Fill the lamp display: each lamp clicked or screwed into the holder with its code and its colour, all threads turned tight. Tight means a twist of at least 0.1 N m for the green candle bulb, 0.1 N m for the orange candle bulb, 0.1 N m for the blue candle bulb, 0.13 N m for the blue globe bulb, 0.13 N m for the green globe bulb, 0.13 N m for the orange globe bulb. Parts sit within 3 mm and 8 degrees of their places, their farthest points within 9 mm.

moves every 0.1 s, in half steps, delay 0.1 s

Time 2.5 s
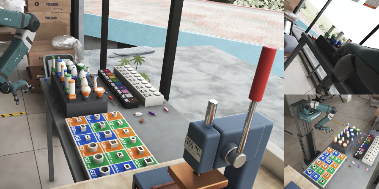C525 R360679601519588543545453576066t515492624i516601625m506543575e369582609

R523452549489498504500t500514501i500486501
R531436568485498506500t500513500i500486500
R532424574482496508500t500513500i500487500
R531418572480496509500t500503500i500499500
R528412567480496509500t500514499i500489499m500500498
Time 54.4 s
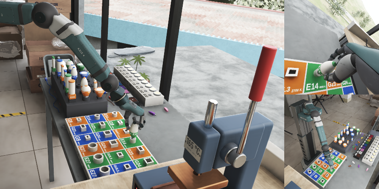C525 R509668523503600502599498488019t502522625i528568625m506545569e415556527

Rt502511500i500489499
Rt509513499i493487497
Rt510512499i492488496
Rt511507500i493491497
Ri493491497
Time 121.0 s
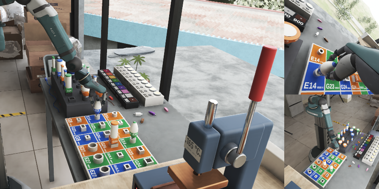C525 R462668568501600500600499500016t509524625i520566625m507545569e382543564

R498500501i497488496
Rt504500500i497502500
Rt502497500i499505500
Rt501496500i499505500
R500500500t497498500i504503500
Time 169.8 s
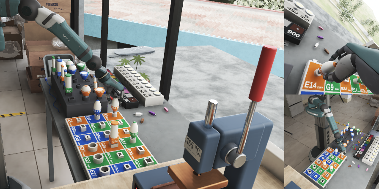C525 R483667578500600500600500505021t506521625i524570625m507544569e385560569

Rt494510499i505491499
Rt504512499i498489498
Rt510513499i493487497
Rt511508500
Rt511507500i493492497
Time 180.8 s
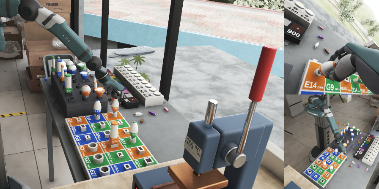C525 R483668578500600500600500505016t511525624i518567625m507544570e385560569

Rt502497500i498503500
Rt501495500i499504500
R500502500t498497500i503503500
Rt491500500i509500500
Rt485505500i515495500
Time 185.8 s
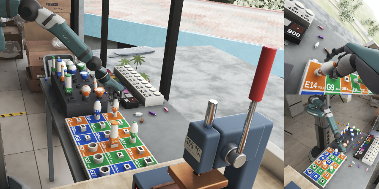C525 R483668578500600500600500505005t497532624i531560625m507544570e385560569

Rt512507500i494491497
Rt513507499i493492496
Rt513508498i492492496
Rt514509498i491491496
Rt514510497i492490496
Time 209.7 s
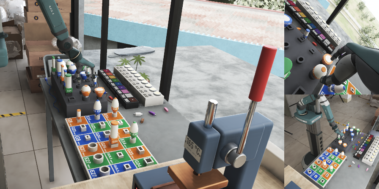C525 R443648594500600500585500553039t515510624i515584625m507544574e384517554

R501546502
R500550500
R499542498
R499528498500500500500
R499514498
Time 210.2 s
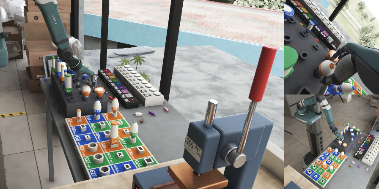C525 R443660595500600500585500553039t515510624i515584625m507544574e389527557

hold
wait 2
Rt500505500i500495500
hold
Rt500505500i500495500
Rt500504500i500495500
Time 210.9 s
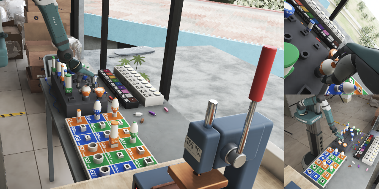C525 R443660594500600500585500553033t515514624i515579625m507544574e389527557

Rt500504500i500495500
Ri500495500
Rt500502500i500498500
Rt500508499i500493499m500500498
Rt501514498i501488498m500500497
Rt501514498i501487498m500500497
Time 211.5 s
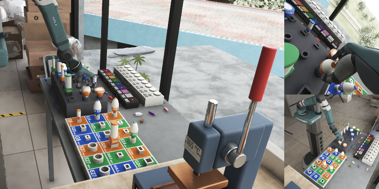C525 R443660594500600500585500553028t515516624i515575625m507544573e389527557

R500492500t501515498i502485497m500500497
R500476500i502484497m500500497
R499456498m500500497
R501436493500502500500m500500497
R504430479500504500500
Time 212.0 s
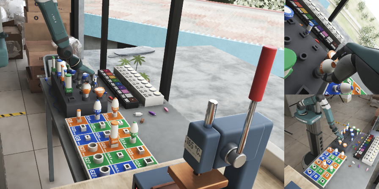C525 R443654594500600500585500552027t515517624i515575625m507544568e386520555

R509438458500508500500m500500497
R517456436500514500500
R523478414499518503500
R527492400498520501500m500501498
R527498393500522500500
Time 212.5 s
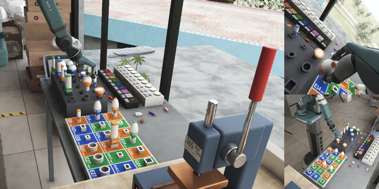C525 R447642579500600500591500542027t515517624i515575625m507544564e384511544

R528500390500524500500
R529500388500524500500
R531500387500524500500
R530500385500524500500
R528500386497522499500
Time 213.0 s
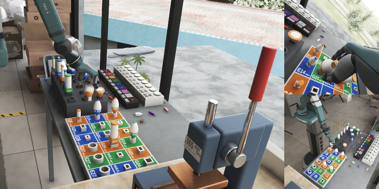C525 R454642550500600501598500521028t515517624i515575625m507545563e388511530

R530500385497522499500
R531500387500524500500
R529500388500524500500
R526506394500520500500
R520518404500518500500
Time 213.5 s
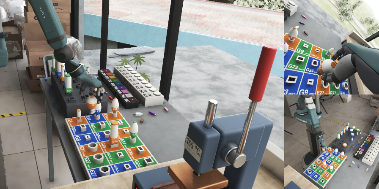C525 R462642521500600501600500499028t515517624i515575625m507545563e391513516

R518534421499514498500
R515550437499510498500
R510564456500508500500
R505572472
R501566486499502498500
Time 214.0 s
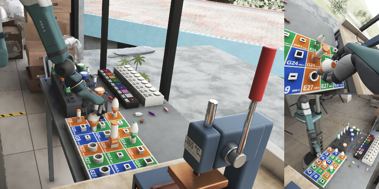C525 R466655504499600500599501488028t515517624i515575625m507545563e399525508

R502548495
R499528498
R499510498500500500500
hold
hold
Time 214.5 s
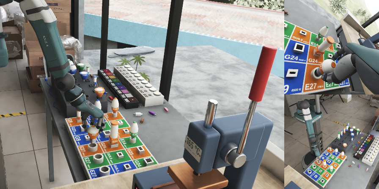C525 R467664503500600500599500488028t515517624i515575625m507545563e401531507

hold
R498502501
R498506501
R500510500
R500512500
R499510498
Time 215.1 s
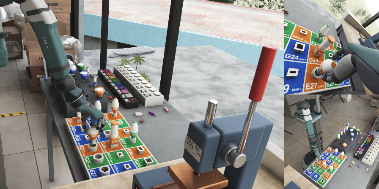C525 R466666503500600500599500488028t515517624i515575625m507545563e402533507

R499510498
R500510500
R500510500
R500510500
R500510500
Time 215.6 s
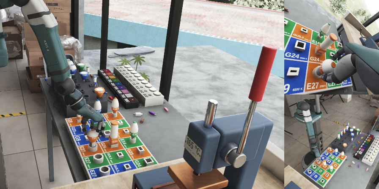C525 R467669503500600500599500488028t515517624i515575625m507545563e403535507

R500510500
R500512500
R500510500
R500500500
hold
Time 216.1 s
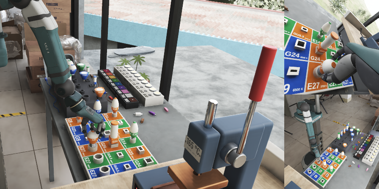C525 R467670503500600500599500488028t515517624i515574625m507545563e403536507

R500500500
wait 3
Rt501512498i501488498m500500501
R498500501t500498500i500502500m500500502
Rt499495500i501505500m500500503
Rt494496500i507503500
Rt486500500i513499500m500500502
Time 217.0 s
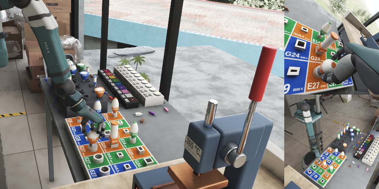C525 R467670503500600500599500488033t514514624i516578625m507545565e403536507

Rt482506500i517494500m500500502
Rt484508500i514493500
Rt494510500i506491499m500500502
Rt505514500i497487498
Rt511517500i492484497
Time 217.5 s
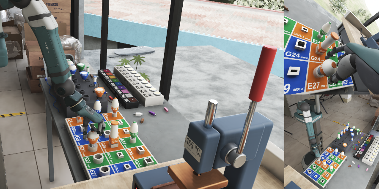C525 R466670503500600500599500488020t494522624i535569625m507545568e403536507

Rt513511500
Ri492488497
Rt513510499i491489496m500500501
Rt514511498i491489496
Rt515512498i491489496
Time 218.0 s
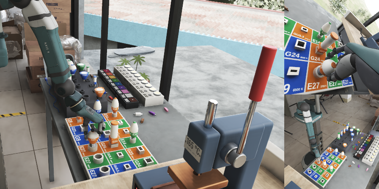C525 R467670503500600500599500488020t500522625i530569625m507545569e403536507

Rt515513497i491488496
Rt514514497i491487496
Rt513515497i492486497
Rt511516497
Rt504499499i496501500
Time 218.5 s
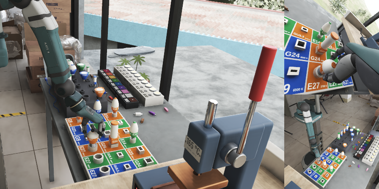C525 R467670503500600500599500488027t514518625i516574625m506545570e403536507

Rt502496499i498503500
Rt501495500i499505500
Rt497496500i503503500
Rt488499500i511501500
Rt481504500i518496500
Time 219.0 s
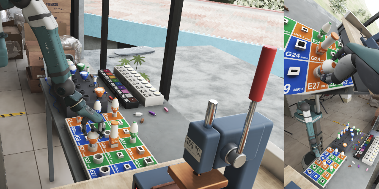C525 R466670503500600500599500488034t515513624i516578625m507545570e403536507

Rt481508500i519493500
R500500500t489509500i511491500
Rt500513500i500488499
Rt508516500i493485497
Rt510516499i491485496
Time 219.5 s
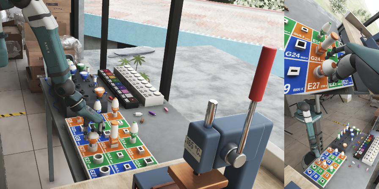C525 R467670503500600500599500488018t496523625i534568625m507545570e403536507

Rt513511500i493488497
Rt514511500i492488497
Rt514511499i491488496
Rt514512498i490488496
Rt515513497i490488496
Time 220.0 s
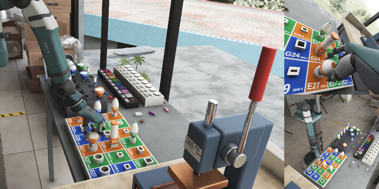C525 R467670503500600500599500488022t502520625i529570626m507545570e403536507

Rt515514497i491487496
Rt513516496i492486496
Rt511517496i494485496
Rt508517497i497484497
Rt502498500i498502501
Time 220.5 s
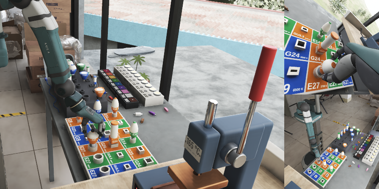C525 R467670503500600500599500488027t516517625i514574625m507545570e403536507

Rt500495500i499505501
R500500500t499495500i501504500
Rt492497499i508502499
Rt484502499i516498499
Rt480506500i519494500
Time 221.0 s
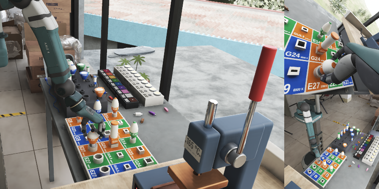C525 R467670503500600500599500488034t512513624i519578625m507545570e403536507

Rt485509500i514492500
Rt495511500i504490499
Rt505515500i496486498
Rt510517500i492484497
Rt513511500i493488497
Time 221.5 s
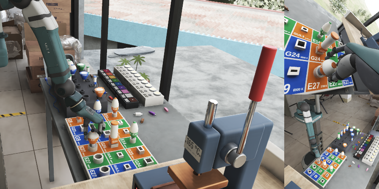C525 R467670503500600500599500488017t496524625i534567625m507545570e403536507

Ri492488497
Rt513510499i491489496
Rt514511498i491489496
Rt515512498i491488496
Rt515514497i491488496
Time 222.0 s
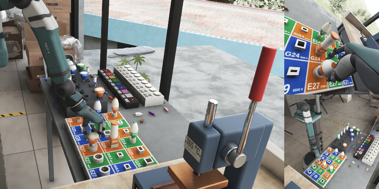C525 R467670503500600500599500488023t503520625i528570625m507545570e403536507

Rt514515497i491487496
Rt513516497i493486497
Rt511517496
Rt504499499i497501500
Rt502496499i498504500
